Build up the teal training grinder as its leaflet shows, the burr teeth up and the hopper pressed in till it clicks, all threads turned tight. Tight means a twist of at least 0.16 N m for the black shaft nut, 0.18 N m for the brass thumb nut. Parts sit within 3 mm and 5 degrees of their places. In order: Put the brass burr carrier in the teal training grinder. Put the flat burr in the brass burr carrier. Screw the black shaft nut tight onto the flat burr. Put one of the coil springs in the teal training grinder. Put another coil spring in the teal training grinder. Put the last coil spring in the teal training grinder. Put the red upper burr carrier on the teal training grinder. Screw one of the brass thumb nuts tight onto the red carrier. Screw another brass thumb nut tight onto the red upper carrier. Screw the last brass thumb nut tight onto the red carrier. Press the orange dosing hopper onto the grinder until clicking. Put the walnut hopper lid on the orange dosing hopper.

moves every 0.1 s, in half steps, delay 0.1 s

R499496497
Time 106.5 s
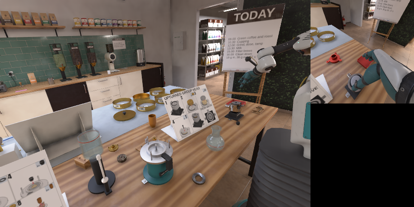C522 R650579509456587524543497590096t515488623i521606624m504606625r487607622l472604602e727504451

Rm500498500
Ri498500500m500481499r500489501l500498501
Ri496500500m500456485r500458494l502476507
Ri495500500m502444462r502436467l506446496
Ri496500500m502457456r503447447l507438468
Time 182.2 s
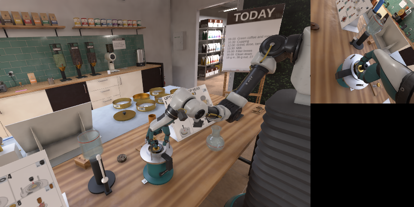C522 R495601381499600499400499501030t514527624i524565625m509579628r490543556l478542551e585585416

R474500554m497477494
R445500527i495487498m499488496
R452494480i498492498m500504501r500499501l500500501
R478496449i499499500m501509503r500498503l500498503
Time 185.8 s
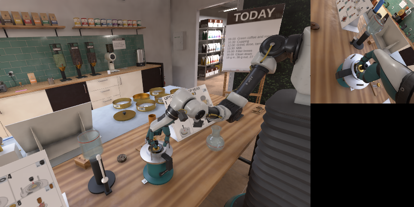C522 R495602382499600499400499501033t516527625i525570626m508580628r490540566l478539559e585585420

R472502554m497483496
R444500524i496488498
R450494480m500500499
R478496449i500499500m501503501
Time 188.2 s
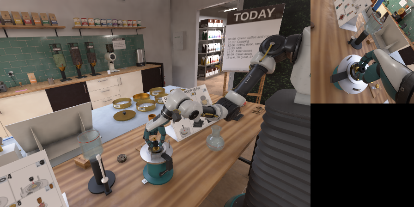C522 R491603383500600500400500502025t517527624i524567625m506567625r490540566l478539559e582583416

Rt499499500
hold
hold
hold
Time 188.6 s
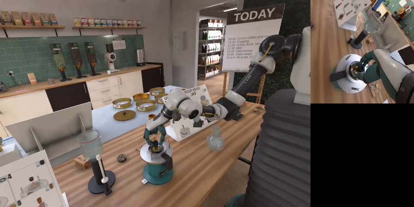C522 R491602383500600500400500502026t515526624i524567625m506567625r490540566l478539559e582583417

R502496501
R501496503
hold
hold
hold
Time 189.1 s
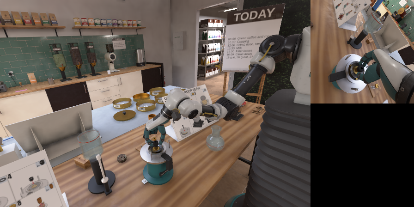C522 R491602383500600500400500502026t515526624i524567625m506567625r490540566l478539559e582583417

Rt500510500i500490500m500490500
R503498497t501507499i500497500m500496499l501500500
Rt500503500i500497500m500496500
R503498497500502500500t501506498i499496498m500496498
R503496499500516500500t502518494i498489497m500490496r500500498l500500498
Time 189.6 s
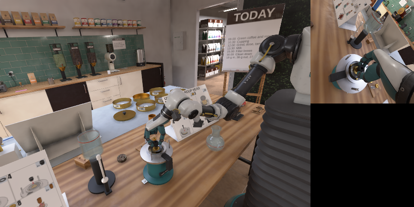C522 R491603383500600500400500502019t515530624i524564625m506563625r490540566l479539559e582583417

R503496499500530500500t504530488i498484495m499484493r500500497
R503496499500538500500t505532486i497483494m499483492l501500497
R503496499500540500500r500500497
R503496499500540500500r500500497l501501498
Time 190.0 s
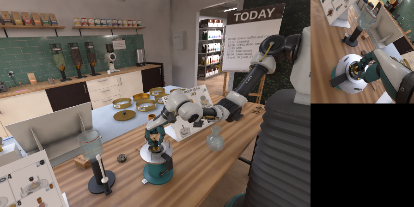C522 R491603383500600500403500523014t512532623i524561625m506562625r490540563l479539557e582583412

R503496499502540501500l500500498
R503496499502540501500t509531486r500500497l500500498
R503496499500540500500
R502496501500540500500t511531486i498485494r500501497l500500498
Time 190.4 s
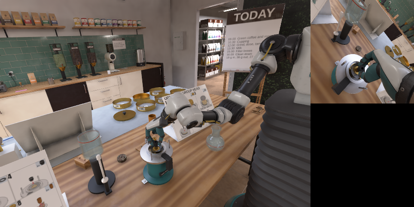C522 R491603383500600500415500552014t510532623i523560625m506562625r490540560l479540554e581580403

R502496501500538500500
R502496501500540500500
R504496501500540500500t512531486m499481491r499501498l500501498
R504496501500540500500
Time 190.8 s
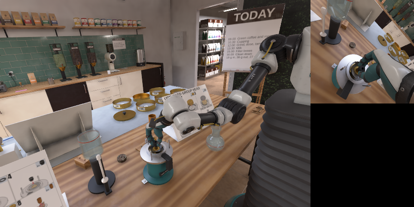C522 R490603383500600500432500573014t512533623i524558624m507563625r490541557l479540552e578576397

R504496501500538500500
R504494501500524500500t511531486i497489495r500502499l500501499
Rt512531486m496479490
hold
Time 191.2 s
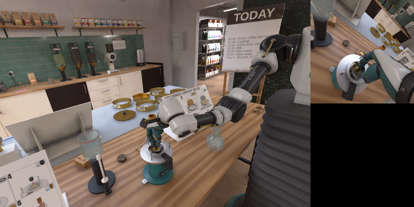C522 R490603383500600500445500584013t511533623i524558624m509564625r490543556l478541551e576572394

R506494502500502500500
Rt513531486i498489496m500480491
hold
R504496499500500500500i498487495m501483491
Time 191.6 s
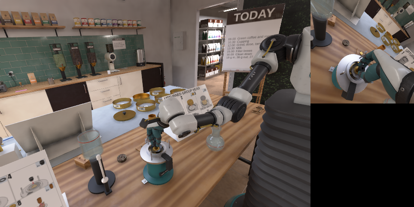C522 R490603383500600500446500584013t513533623i524559625m505562625r490543556l478542551e576572394

R503496499
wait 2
R502496501t507519493i497492497m501489495
Rt501503499i499499499m500498499
R501494503t500498500i500502500m500502500
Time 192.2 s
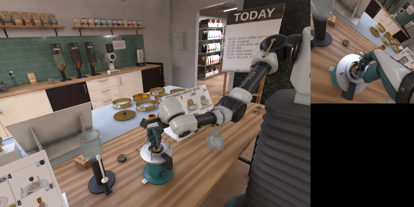C522 R490603383500600500445500584014t513532623i524559625m505563625r490543556l478542551e576572394

Rt501496500i501504500m499503500
R504496501t501495500i500506500m500505500r500499501l500499501
Rt502496500i500506500m501505500r500499502
Rt502497501i499504501m502502500r500498506l500499504
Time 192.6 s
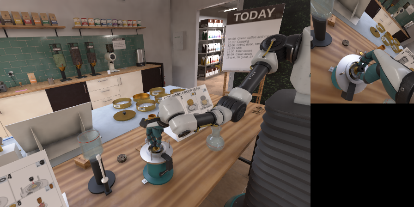C522 R490603383500600500446500584023t513528623i525564624m504566625r490543556l478541551e576572394

Rr500499504l501499504
Rt501500501r500498507l501499506
Rr500499505
R503496499500490500500l501499504
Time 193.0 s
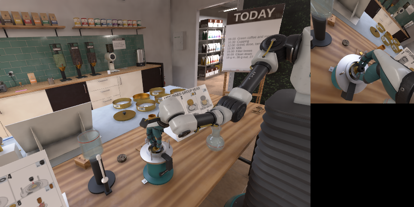C522 R490603383500600500446500584027t515526625i524567625m506568625r490540564l479539557e576572394

R504496501500466500500r500500502l500500502
R504496501500444500500
R506494502502434501500
R506494502500432500500
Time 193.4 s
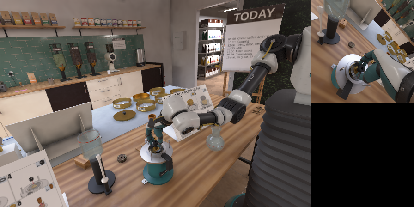C522 R490603383500600500425500566026t515526625i524567625m506568625r490540566l478539559e579576398

R504496501500432500500
R504496501499432502500
R504496499499432502500
R504496495500442500500
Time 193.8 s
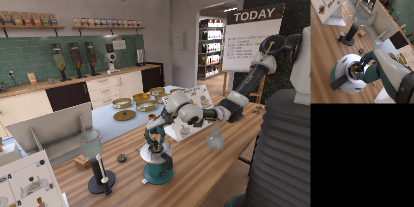C522 R491603383500600501403500524026t515526625i524567625m506568625r490540566l478539559e582582409

R502494482500466500500
R510496472
R526496471
R535496487
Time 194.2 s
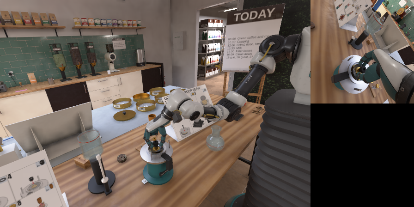C522 R492602380500600501400500503027t515526625i524567625m506569626r490540566l478539559e583583414

R527496520
R516498550m500492498
R509500567m498487497
R495500566m497482496
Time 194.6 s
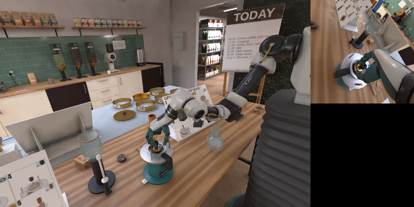C522 R495602382499600499400499501033t515526625i525568626m509581628r490540566l478539559e585585417

R461500554m498479495
R440500536i493497499m498479494
R455498490i495494499m499495499
R484498451i499499500m500505502
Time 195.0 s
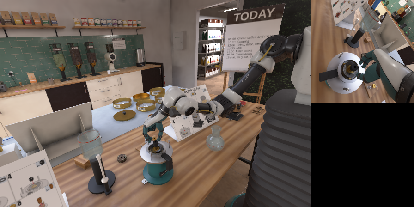C522 R487602390500600500400500502023t515526625i524567625m506560623r490540566l478539559e581582424

R499496432m501508502
R509494440
R526494463t513501501
R536494488t522501502
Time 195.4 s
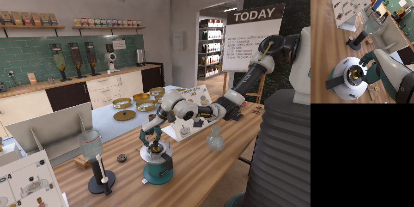C522 R487603382500600502400500503025t495527621i523567626m506567625r490540566l478539559e580581413

R527494508t524503502
R510498525t507502500
R501500522t499500500
Rt496499500
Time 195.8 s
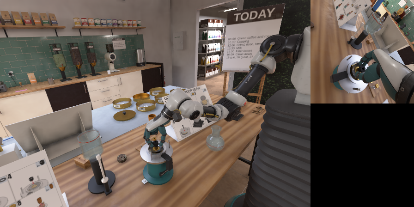C522 R491602382500600501400500503026t519527624i523567626m507568625r490540566l478539559e583583416

hold
R504494499
Rt499503500i500496500m500497500
R503496497t499511500i500495500m500489500
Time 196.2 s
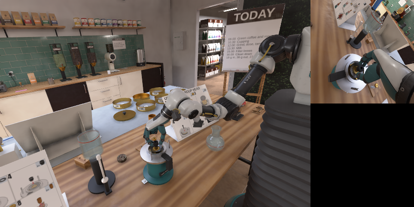C522 R491602384500600501400500503025t515526624i523567626m507567625r490540566l478539559e582583417

R503496497498500499500i500494500
Rt500504500m500501500
Rt501509497i499495498m499495497
R503498497500512500500t503521491i498489496m499489494r500500497l501500498
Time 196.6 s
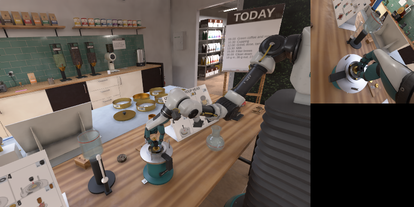C522 R491602383500600500400500503018t515531625i524563626m506564626r490540566l478539559e582583417

R503498497500526500500t503525489i498487495m499486494
R503496499500536500500t503524491r500500497l501501497
R503494499500540500500t504526489i498487495m499486494r500500497
R503494499502540501500t506529488i497485495m499484493r500500497l500500498
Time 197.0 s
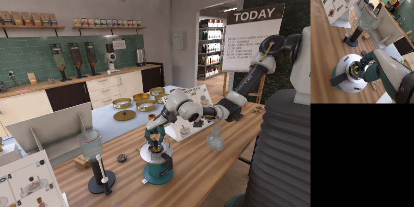C522 R491602383500600499403500525014t512533624i524561625m506563625r490540562l479540556e582582411

R502494501502540501500t507530486i497485494r500500497l500500498
R502494501500540500500t509530487r500500497l500500498
R503494503500540500500t511530486l500501498
R503494503502540501500m501484492r500501497l500501498
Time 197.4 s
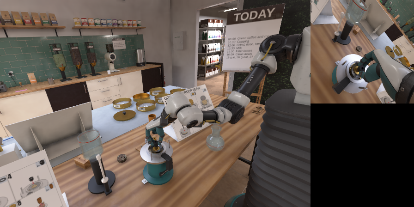C522 R491603382500600499412500548012t508534623i524560625m505563625r490540559l479540554e582581405

R503494503502540501500
R503494503500540500500t515530487i497487495m500483492l500501498
R505494504500540500500t517529487r500501499
R505494504500540500500t519530486
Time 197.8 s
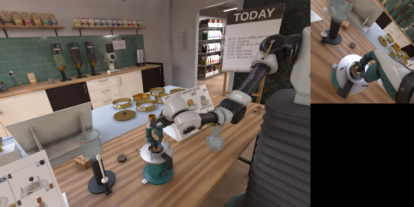C522 R490603383500600500431500572012t506535623i524560624m506563625r490541557l478542552e579576398

R504494501500540500500
R501494498500528500500t519530486i497485494r499501499
hold
hold
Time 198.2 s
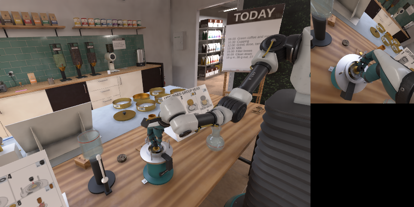C522 R491603383500600500446500584010t507535622i525560625m506560624r490542556l478542551e577573395

R502496501500500500500t521529486i495484493m500487493r500501500
hold
hold
R501496498t522530486i495482493
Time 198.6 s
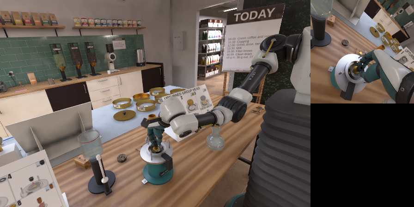C522 R491603383500600500446500584010t508535622i525561625m506560624r490543556l478542551e577573395

Rt519529487i496483493m499488494
Rt511514496i498491497m499494497
R499494497t499500500i501500500m500501500
Rt500498500i500502500m501503500
R499494496t501496500i500505500m501505500
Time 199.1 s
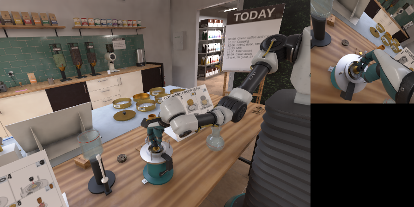C522 R491603383500600500446500584012t506534623i525562625m506561624r490543556l478542551e577573394

Rt505492500i500507500m500507500r500499502l500499502
Rt508491501i499506500m500508501r500497504l501498503
Rt509493501i499502500m500507501r500498507l501498506
Rt505498501m500501501r500500504l500500504
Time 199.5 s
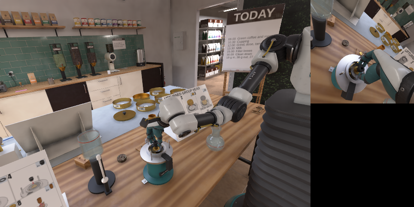C522 R490602383500600500446500584026t510527623i525568625m506568624r490542558l478541553e576572394

Rr500500503l500500503
Rr500500502l500500502
R504482501
R504460501r500500502
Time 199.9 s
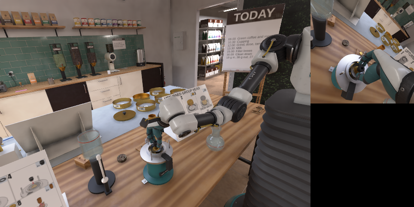C522 R491602383500600500446500584029t515525624i524568625m506569625r490541563l478540558e576572394

R502442501r500500502l500500501
R503438499
R503450499
Rl501499501
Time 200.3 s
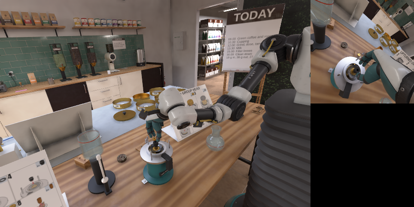C522 R490593383499600500446500584029t515525624i524568625m506569625r490541565l478540559e574570393

hold
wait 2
Ri500501500
Rt500496501i499507502m500495497
Rt500484503i497519503m499483484
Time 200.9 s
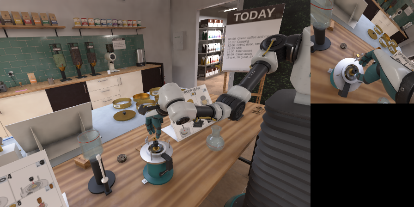C522 R490590383500600500446500584029t515525624i524568625m506569625r490541566l479539560e574569393

Rt500472501i497530501m499475465
Rt500470498i494529497m500481456
Rt500477496i494519495m501492467
Rm501498485
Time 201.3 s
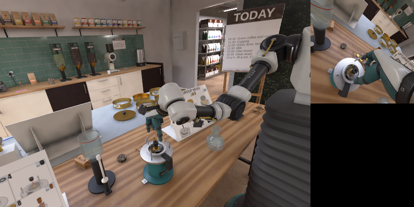C522 R490590383500600500446500584055t515500626i520597627m505544592r490541566l479539560e574569393

Rm500500495
Rm500500497
R504496501t500506501i499498500
R503492520496496505500t500518501i499489500
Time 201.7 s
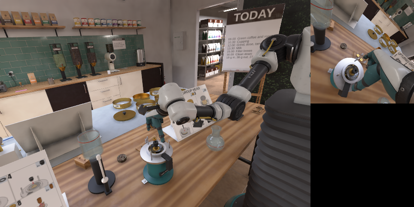C522 R491590383500600500446500584068t515489623i516600625m506543575r490541566l479539560e574569393

R501488545492492510500t500517501
R498498574487486517500t500514500
R495514596484480522500t500514500i500492499
R491532605480478525500t500515500i500488500
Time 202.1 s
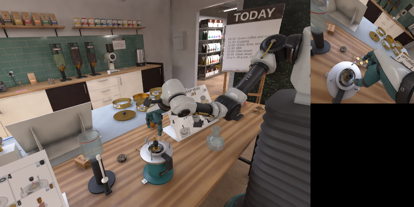C522 R489591396489599491438500579043t515508624i515589625m506543574r490541566l479539560e577578411

R488542598478480526500t500514500i500487500
R487556587476480525500t500510500i500488500
R488566572474478525500t500508500i500488500
R488576562473478522500t500498500i500497500
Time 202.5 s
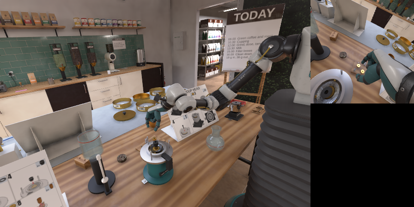C522 R486601412477594476428500570022t515522624i515575625m506543574r490541566l479539560e582581440

R488582555473478522500t501510498i502488498m500500498r500500499l500501498
R487582548473478520500t500502500i500495500m500501500r500499500l500501500
R487582542476478519500i500496500
R488564526483484513500t500501500i500499500m500500501r500500501l500500501
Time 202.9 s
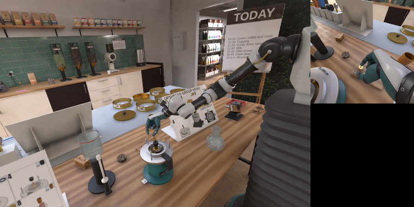C522 R482619423469582452417501555013t515527624i516566625m506544573r490540566l479540559e592574466

R491546507491492507500t501515496i502485495m500500498r500501498l500500498
R491526495496498505500t500502500i500497500m500500501r500501500l500499500
R494516493t501508498i501492498m500500498r500500498l500500498
R497506497t499492503i498509503m500500502r500500501l500500501
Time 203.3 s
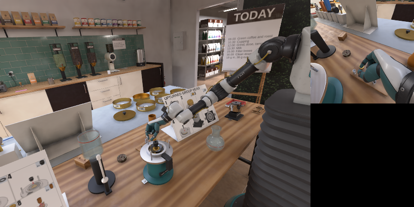C522 R480627424468579447414500552003t516533623i516559624m506544573r490541565l479539559e593577463

R501502498m500500501
Rt499493502
hold
hold
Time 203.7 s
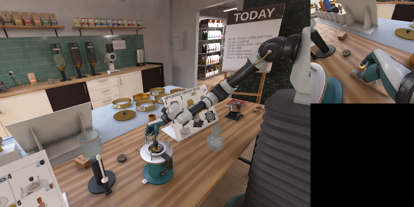C522 R480627424468579447415500552012t515528625i515565626m506544574r490541566l478539559e593577462

Ri500501500
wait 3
R495512490
R490526481
R488534474499498502500
R488534474
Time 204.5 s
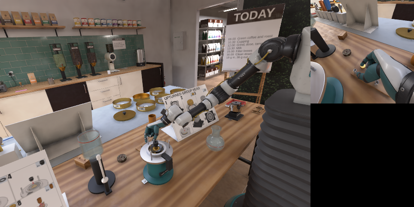C522 R479631421468579447415500552013t515527625i515566626m506544574r490541566l478540559e592581455

R490528479
R493518485
R497508490
hold
